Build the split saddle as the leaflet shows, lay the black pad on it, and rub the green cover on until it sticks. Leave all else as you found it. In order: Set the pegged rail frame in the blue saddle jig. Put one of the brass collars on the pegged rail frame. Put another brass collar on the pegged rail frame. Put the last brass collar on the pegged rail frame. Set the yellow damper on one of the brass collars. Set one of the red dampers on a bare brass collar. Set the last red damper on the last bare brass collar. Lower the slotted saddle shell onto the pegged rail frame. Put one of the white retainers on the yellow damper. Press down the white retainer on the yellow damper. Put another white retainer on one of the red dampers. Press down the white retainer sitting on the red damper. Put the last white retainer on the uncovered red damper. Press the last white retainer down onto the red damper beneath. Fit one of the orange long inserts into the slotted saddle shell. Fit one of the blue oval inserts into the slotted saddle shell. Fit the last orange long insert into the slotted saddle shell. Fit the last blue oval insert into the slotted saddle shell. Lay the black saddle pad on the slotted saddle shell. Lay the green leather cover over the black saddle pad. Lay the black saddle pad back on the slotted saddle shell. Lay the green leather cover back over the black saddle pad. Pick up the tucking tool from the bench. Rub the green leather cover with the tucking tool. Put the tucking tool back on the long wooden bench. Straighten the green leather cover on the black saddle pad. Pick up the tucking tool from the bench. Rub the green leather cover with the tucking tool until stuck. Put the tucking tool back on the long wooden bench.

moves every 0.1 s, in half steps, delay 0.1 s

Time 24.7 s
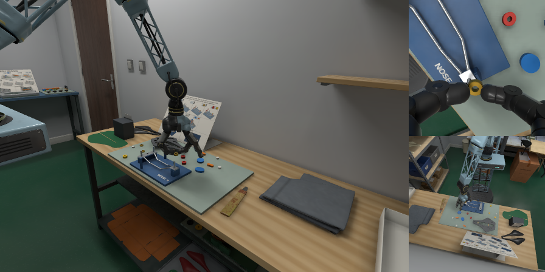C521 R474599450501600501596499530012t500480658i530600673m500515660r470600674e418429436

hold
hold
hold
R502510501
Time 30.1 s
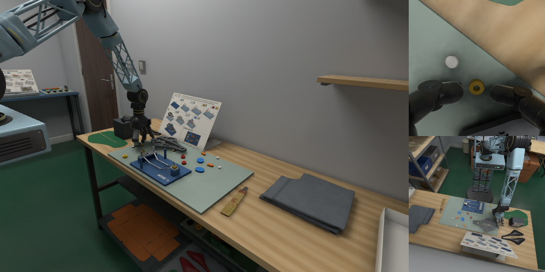C521 R416622528500600500511500599031t500472658i530617663m500526660r470616664e386454474

Rr500505496
R503502499t500504500i500509493m500497500r500507494
R504510500t500505500m500495500
R504512500
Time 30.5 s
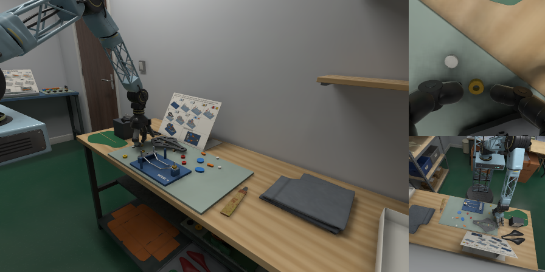C521 R416622528500600500511500599028t500473658i530619662m500525660r470622659e387455474

Rt500504500m500495500
Rm500495500
Rt500503500m500495500
Rt500503500m500495500
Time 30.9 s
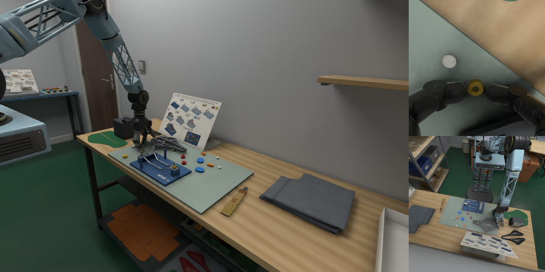C521 R417623528500600500511500599018t500477658i530623658m500519660r470625657e387456475

Rt500504500m500495500
Rt500499499m500499500
Rt500501498i500500499m500497498r500499501
Rt500502498i500496503m500495497r500495504
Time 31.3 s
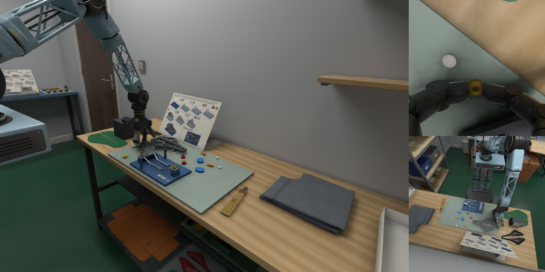C521 R417623528500600500511500599014t500479658i530623658m500516660r470625657e387455475

Ri500493506m500496498r500491507
Rt500503499i500494504m500495498r500492506
Ri500496503r500492506
R500492500i500497502r500492505
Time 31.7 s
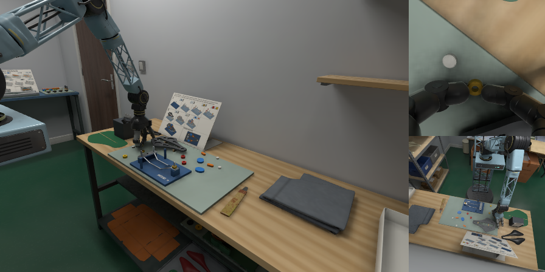C521 R417623528500600500511500599013t500479658i530614666m500515660r470616664e387455475

R500480500i500494504r500492505
R505464492i500495503r500492505
R516452479i500495503r500492505
R527446461499502502500i500496502r500493504
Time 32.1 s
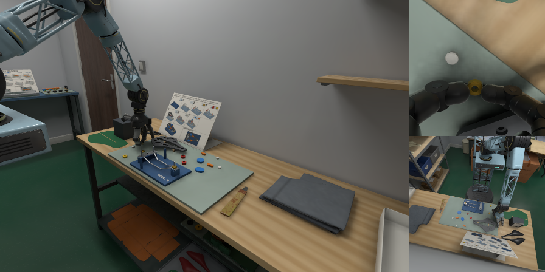C521 R417618527500600501511499599013t500479658i530608670m500515660r470607670e387450471

R539446439i500496502r500495503
R548450428i500496502
R552454422i500495502
R554460418
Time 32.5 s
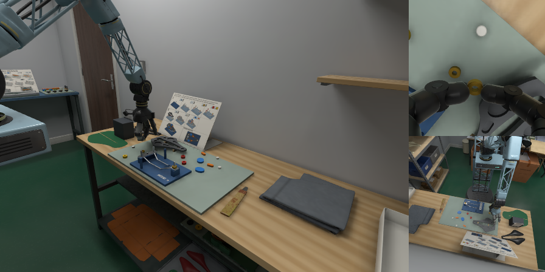C521 R426607514500600501512499599013t500479658i530603672m500515660r470601673e394438460

R555464417498502499500
R551470419
R548476424
R542488434
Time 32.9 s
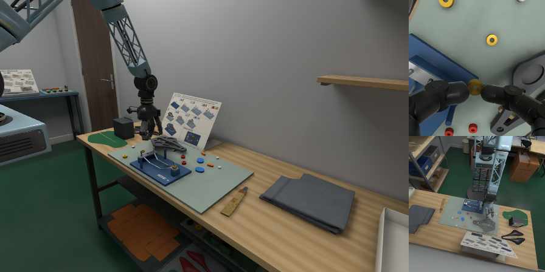C521 R437600496500600501513499599013t500479658i530600673m500515660r470601674e401430449

R535498449
R523504467
hold
hold
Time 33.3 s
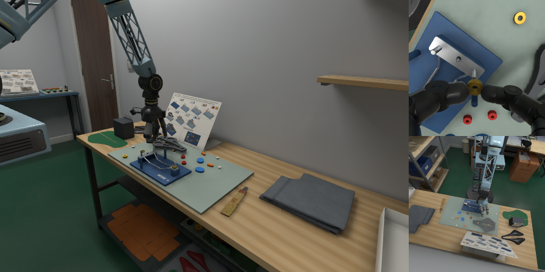C521 R444599486500600500513500599013t500479658i530600673m500515660r470601674e405429445

hold
hold
R500508500
R499518502
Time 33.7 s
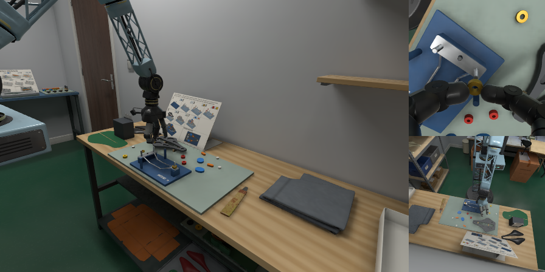C521 R444599486500600500513500599013t500479658i530600673m500515660r470601674e405429446

R498520503
R499516502
R500512500t500504498m500496499
R500510500
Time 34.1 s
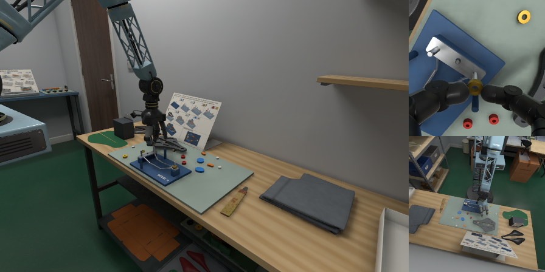C521 R443603487500600500513500599013t500479658i530600673m500515660r470601674e407432448

R500510500
R500514500
R501518498m500494497
R500522500
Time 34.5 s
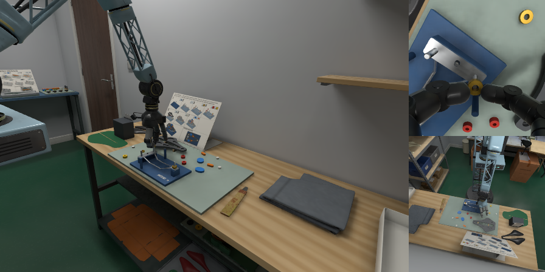C521 R443606487500600500513500599012t500480658i530600673m500515660r470601674e408434449

R500522500
R500520500
R500516500
R500512500
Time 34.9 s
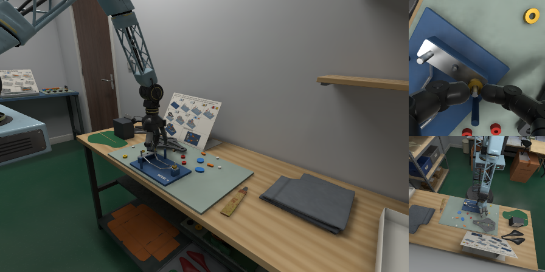C521 R444611487500600500513500599012t500480658i530600673m500515660r470601674e410437451

R500506500
hold
hold
Rt500502499m500497499
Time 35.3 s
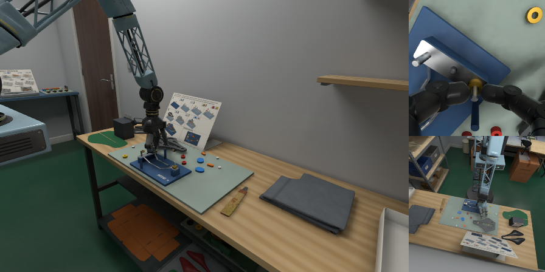C521 R444612487500600500513500599012t500479658i530600673m500515660r470601674e410437452

Rt500501500m500499500
Rt500499500m500501500
R500498500
R500498500t500498500m500502500
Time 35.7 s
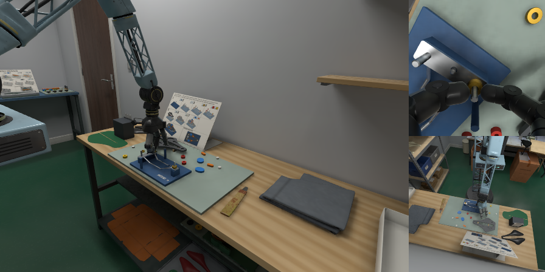C521 R443612487500600500513500599013t500479658i530600673m500515660r470601674e410437452

R499496502t500497500i500507496m500505500r500507496
R495480504500498500500t500494500i500516491m500508500r500515491e487488494
R488464511500494500500t500493500i500518489m500509500r500516489e476476489
R469462535500482500500t500495500i500515489r500515489e463478498
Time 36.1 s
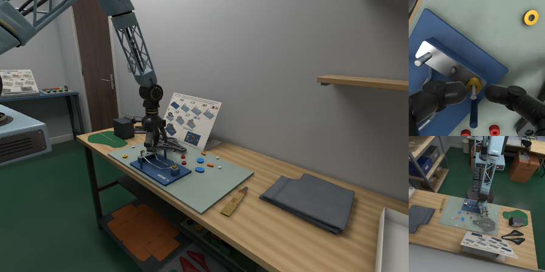C521 R442607488500600500511500599025t500474658i530614666m500522660r470613666e407434450

R447474557500472500500t500498500i500509492r500510492e456488513
R433498571500466500500i500506495r500507494e460508529
R431524572499464502500i500504497m500501500e469528542
R443554561499464502500r500502498
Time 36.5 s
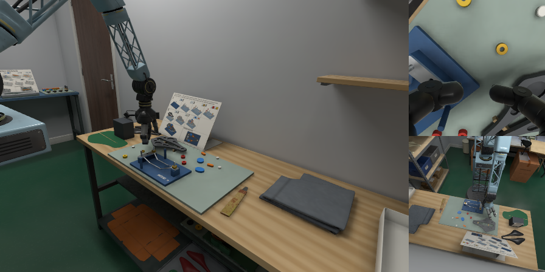C521 R429606502500600500487500599031t500472658i530624657m500526660r470623658e399436456

R457572546500466500500
R475568524503476499500
R489552510503488499500
R500528500502494501500
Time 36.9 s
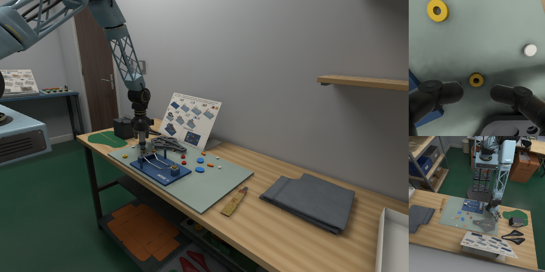C521 R423620509500600500469501595031t500472658i530624657m500526660r470624657e400447465

hold
R503500499
hold
R498502499t500502500m500498500
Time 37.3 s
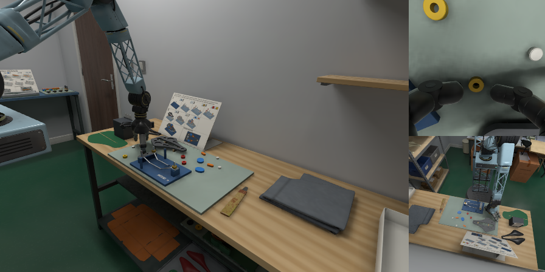C521 R423621509500600500468500595031t500472658i530624657m500526660r470624657e401448465

R500506500t500505500m500495500
R501512498t500505500m500495500
Rt500504500m500495500
Rt500503500m500495500
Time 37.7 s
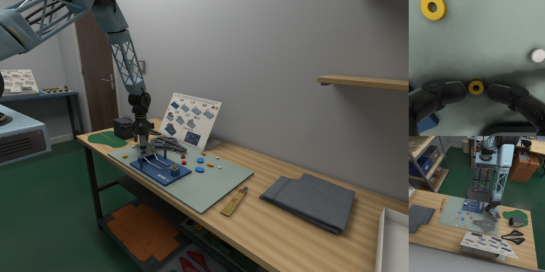C521 R423623508500600500468500595022t500476658i530624657m500521660r470624657e402449465

Rt500503500m500495500
R500500500t500503500m500495500
Rt500504500m500495500
Rt500504500m500500499
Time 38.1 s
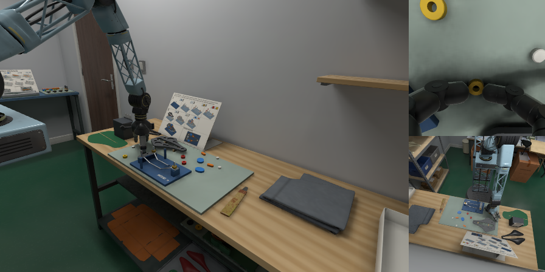C521 R423623508500600500468500595014t500479658i530624657m500516660r470624657e402449465

Rt500500499m500498499
Rt500501498i500496503m500495497r500496503
Rt500501498i500493506m500494497r500493506
Rt500503498i500492506m500494498r500492506
